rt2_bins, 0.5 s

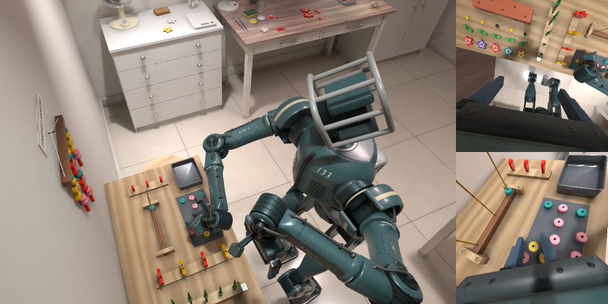R 509 -134 46, 35 -61 -71, -87 -50 0, 31. L 416 207 368, 0 0 -100, 0 -100 0, 110. Base. Camera 633 484 1165, -27 -59 -76, -91 40 0

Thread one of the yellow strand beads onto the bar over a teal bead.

0 127 130 128 127 127 111 182 128 128 128 128 128 128 0 128 128 128
